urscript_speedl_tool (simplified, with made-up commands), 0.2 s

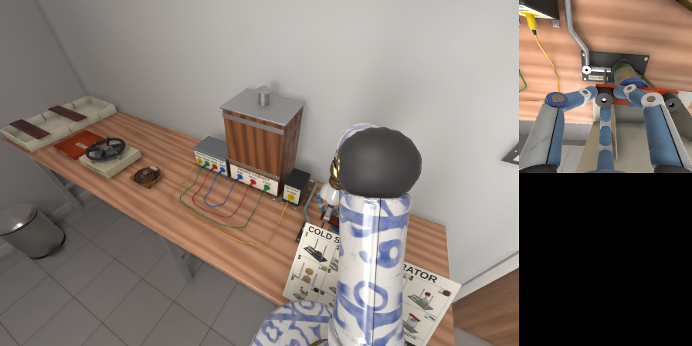R 237 627 461, -1 100 1, 57 1 -82, 29, tips 0 -22 147, 19 11 147, -20 11 147. Base. Camera 1608, 0 69 73, 100 0 0

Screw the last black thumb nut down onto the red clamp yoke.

speedl(in_tool([0.000, 0.000, 0.000, 0.00, 0.00, 0.00]), a=5)
rq_move(218)
set_thumb([0.000, 0.006, 0.000])
set_index([-0.014, -0.008, 0.000])
set_middle([0.005, -0.003, 0.000])
set_base([0.000, 0.000, 0.00])
